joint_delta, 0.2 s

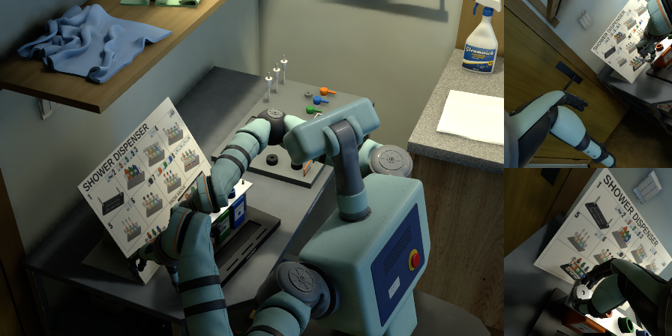R joints 114 20 -72 96 111 -129 154, 474 101 126, 0 0 -100, 98 -19 0, 26, tips 14 20 104, 20 58 105, 6 60 105. L joints 130 131 -62 128 156 -120 72, 302 383 315, 0 0 -100, -100 0 0, 81, tips 13 10 103, 18 -89 104, 3 -90 105. Torso joints 159. Base. Camera -396 1083 1329, 44 -65 -61, -84 -55 -2

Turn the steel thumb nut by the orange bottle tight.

R498500500500498501498501t500499500i500501500m500500500 B500500500
